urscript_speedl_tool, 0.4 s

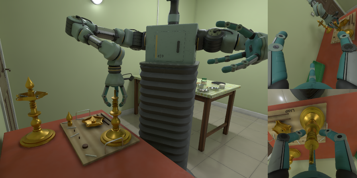R -87 256 703, 0 100 0, -1 0 -100, 44, tips 0 -30 146, 26 15 146, -26 15 146. L 269 7 496, -98 10 17, 20 43 88, 142, tips 0 82 147, 71 -41 147, -71 -41 147. Base. Camera 459, 0 25 97, 100 -1 0

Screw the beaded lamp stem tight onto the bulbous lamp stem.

speedl(in_tool([0.000, 0.000, 0.000, 0.00, 0.00, 0.00]), a=5) # right
rq_move(216) # right
set_thumb([0.000, 0.030, 0.002]) # right
set_index([-0.024, -0.014, 0.002]) # right
set_middle([0.021, -0.015, 0.000]) # right
speedl(in_tool([0.000, 0.000, 0.000, 0.00, 0.00, 0.00]), a=5) # left
rq_move(0) # left
set_thumb([0.000, 0.000, 0.000]) # left
set_index([0.000, 0.000, 0.000]) # left
set_middle([0.000, 0.000, 0.000]) # left
set_base([0.000, 0.000, 0.000])
